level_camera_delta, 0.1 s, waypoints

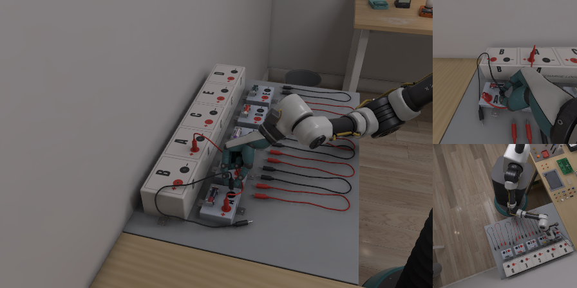R 26 683 705, -25 77 -59, -90 5 44, 0, tips 13 35 124, 17 57 126, 6 45 63, -10 42 56, -22 42 51. Base. Camera 1576, -1 63 78, 100 2 0

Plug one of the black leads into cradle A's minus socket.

R500501500500500500499t504517494i502481492m500500500r500500500l501499501 B500500500
